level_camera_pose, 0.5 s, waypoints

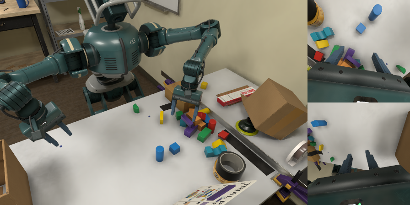R -299 513 458, 23 95 20, -72 31 -62, 40. L 128 606 665, -12 97 -23, -90 0 43, 84. Base. Camera 744, 0 63 78, 100 0 0
R425628364523595520428531438040 L532651416488597477410500543084 B500500500

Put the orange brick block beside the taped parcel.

L551653437479597485442500581084
